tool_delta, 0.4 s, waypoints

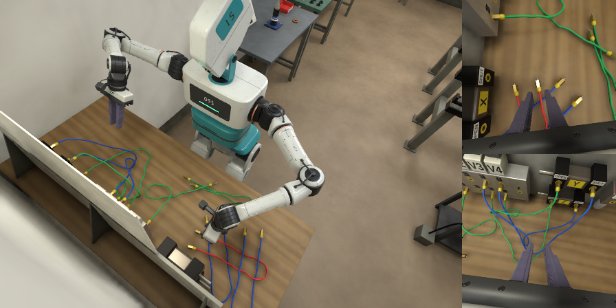R -410 854 719, -21 93 -29, -83 -1 56, 26. L -8 1016 328, -28 95 14, 43 -1 90, 26. Base. Camera 1095, 8 82 57, 100 -9 0

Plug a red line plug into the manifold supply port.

R500500500 L505498565502499495500 B500500500
